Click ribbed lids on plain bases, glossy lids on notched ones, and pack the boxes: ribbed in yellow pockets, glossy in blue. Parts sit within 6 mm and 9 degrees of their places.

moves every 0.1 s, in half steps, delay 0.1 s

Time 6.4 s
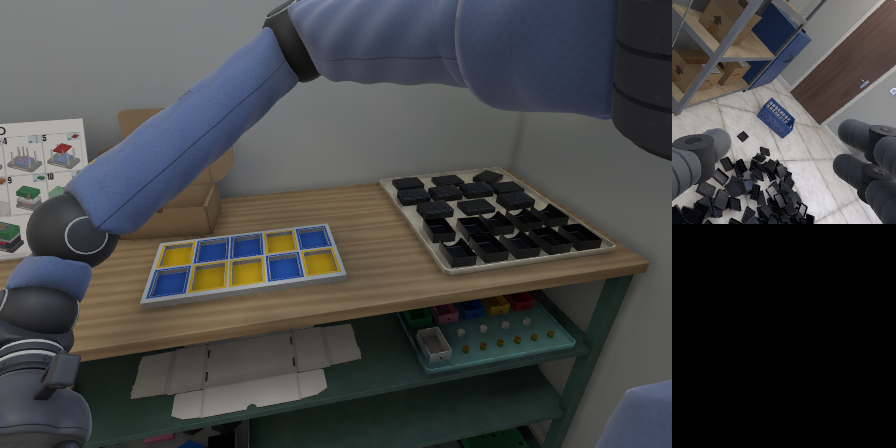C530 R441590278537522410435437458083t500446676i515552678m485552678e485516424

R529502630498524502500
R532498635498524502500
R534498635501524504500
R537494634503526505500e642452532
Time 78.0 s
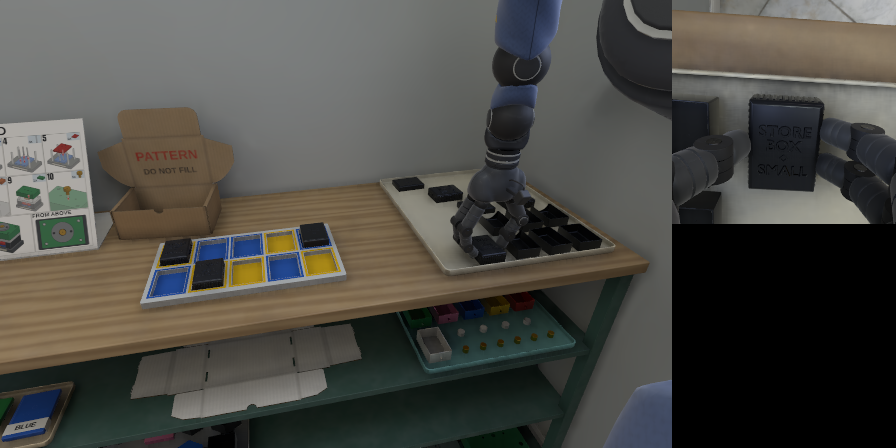C530 R575618430500600500402500480050t500463676i515536678m485536678e568421417

R499480496
R499460496
R497444495
R479450494
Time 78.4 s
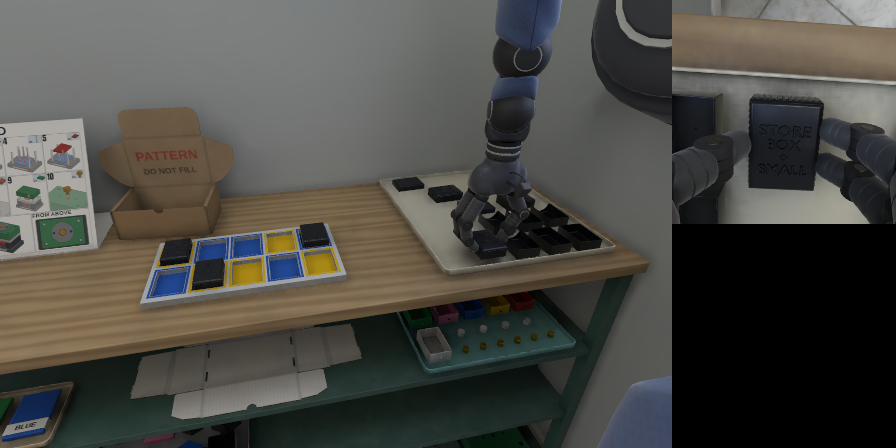C530 R575612430500600500402500480051t500463676i515536678m485536678e568417414

R460464494
R466482495
hold
R498498500
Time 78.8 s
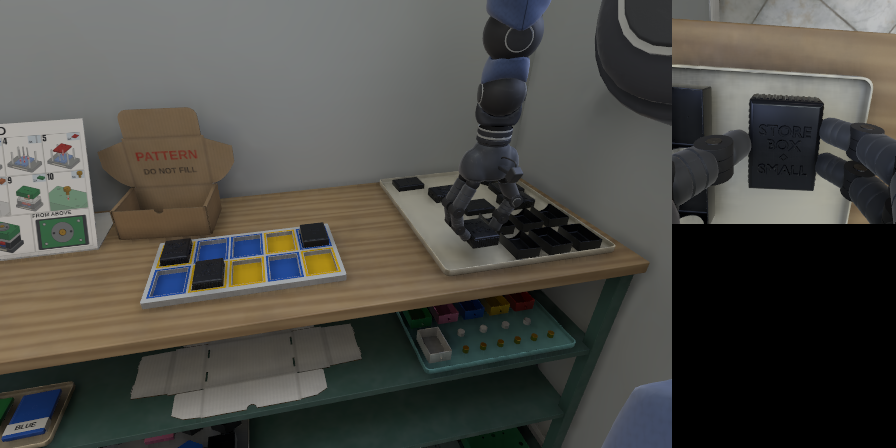C530 R569606429500600500402500480051t500463676i515536678m485536678e565411408

hold
hold
hold
hold
